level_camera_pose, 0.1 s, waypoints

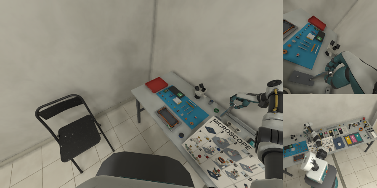R 611 568 386, 0 100 0, -39 0 92, 12, tips 14 31 124, 24 56 126, 6 59 125, -10 43 56, -22 42 51. Base. Camera 783, 0 76 65, 100 0 0
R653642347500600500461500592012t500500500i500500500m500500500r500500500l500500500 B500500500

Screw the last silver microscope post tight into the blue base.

R653642346500600500462500592000t501513496i499494498m501494498
